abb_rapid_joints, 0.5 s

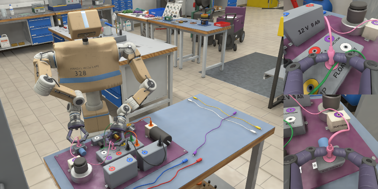R joints 85 2 -126 102 -80 -71 -63, 490 -142 56, 87 -2 -50, -1 -100 2, 7, tips 0 -14 130, 0 10 130. L joints 45 18 -69 79 2 -29 142, 588 34 61, 79 -47 -41, -51 -86 -1, 6, tips 0 12 129, 0 -10 130. Torso joints 494. Base. Camera 1706 -95 906, -87 23 -44, 28 96 -4
T_ROB_R: MoveAbsJ [85.0,1.9,-126.3,101.7,-80.3,-71.4,-62.5], vmax, fine, tool0;
T_ROB_R: g_MoveTo 7.3;
T_ROB_R: Set_thumb [0.0,-13.7,129.9];
T_ROB_R: Set_index [0.0,10.3,130.2];
T_ROB_L: MoveAbsJ [44.8,18.3,-69.2,79.1,1.6,-29.4,142.2], vmax, fine, tool0;
T_ROB_L: g_MoveTo 5.6;
T_ROB_L: Set_thumb [0.0,12.1,128.8];
T_ROB_L: Set_index [0.0,-10.0,130.3];
Set_torso [494.4];
Set_base [0.0,0.0,0.0];

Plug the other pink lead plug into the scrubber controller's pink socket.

T_ROB_R: MoveAbsJ [85.1,1.6,-128.4,100.8,-76.0,-71.2,-64.9], vmax, fine, tool0;
T_ROB_R: g_MoveTo 0.0;
T_ROB_R: Set_thumb [0.0,8.5,113.6];
T_ROB_R: Set_index [0.0,-21.6,100.2];
T_ROB_L: MoveAbsJ [44.3,17.7,-69.5,77.2,2.1,-28.2,141.7], vmax, fine, tool0;
T_ROB_L: g_MoveTo 0.0;
T_ROB_L: Set_thumb [0.0,-10.0,111.6];
T_ROB_L: Set_index [0.0,25.1,98.2];
Set_base [-0.1,-0.2,0.0];
